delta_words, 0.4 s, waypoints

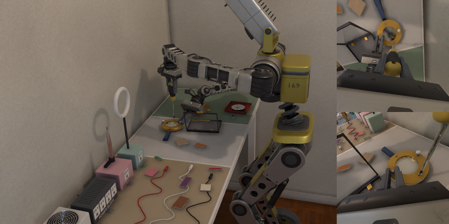R -3 911 1842, -63 49 -60, -69 -1 72, 13. L -38 757 1899, 0 100 0, -66 0 75, 32. Base. Camera 949, -3 42 91, 100 8 0

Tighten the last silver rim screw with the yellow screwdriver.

R right 1 down 8 tipaway 1 tipright 1 close 13 L down 9 cw 9 close 32 B500500500
